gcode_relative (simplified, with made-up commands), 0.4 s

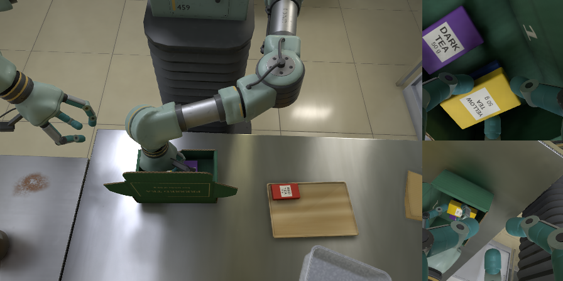R 475 -256 195, 0 42 -91, -100 0 0, 32, tips 0 -24 147, 21 12 147, -21 12 147. L 530 -75 53, 7 1 -100, 100 6 7, 43, tips 0 28 146, 26 -15 146, -27 -16 146. Base. Camera 791 48 789, -45 0 -89, -4 100 2

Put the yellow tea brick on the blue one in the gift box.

T2 G91 G1 X0.2 Y-0.4 Z-7.5 A0.0 B0.0 C0.0 S28.7
